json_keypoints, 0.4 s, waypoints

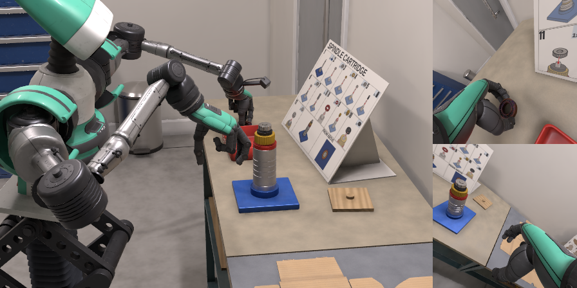R 428 -148 219, 0 0 -100, 98 19 0, 67, tips 15 6 125, 24 87 126, 6 87 126, -10 40 66, -21 39 60. L 422 541 15, 1 0 -100, -16 -99 0, 39, tips 15 -20 124, 24 -74 125, 6 -74 125, -9 -40 60, -21 -39 54. Camera 600 -1528 875, -12 91 -41, 99 12 -2
{"right": {"points": [428.6, -148.5, 339.2, 385.9, -156.5, 219.2, 471.0, -139.8, 219.2], "thumb": [15.3, 5.8, 124.6], "index": [24.1, 87.5, 125.6], "middle": [6.3, 87.5, 125.5], "ring": [-9.5, 40.1, 65.8], "little": [-21.4, 39.2, 60.0]}, "left": {"points": [421.7, 540.8, 134.5, 417.6, 511.4, 14.6, 427.2, 569.8, 14.5], "thumb": [15.2, -19.8, 124.3], "index": [24.1, -73.9, 125.4], "middle": [5.8, -74.1, 125.2], "ring": [-9.5, -39.9, 59.6], "little": [-20.9, -39.5, 54.1]}}

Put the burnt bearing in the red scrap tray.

{"right": {"points": [428.8, -148.5, 339.1, 386.0, -156.5, 219.1, 471.3, -139.7, 219.1], "thumb": [15.3, 5.8, 124.7], "index": [24.0, 87.6, 125.6], "middle": [6.3, 86.9, 125.5], "ring": [-9.6, 40.2, 65.3], "little": [-21.2, 39.2, 60.0]}, "left": {"points": [421.3, 540.1, 149.6, 418.2, 518.0, 29.7, 425.4, 561.6, 29.6], "thumb": [17.2, -40.0, 119.2], "index": [22.7, -62.9, 123.5], "middle": [5.8, -64.1, 122.8], "ring": [-10.0, -40.4, 57.1], "little": [-21.1, -40.6, 52.0]}}
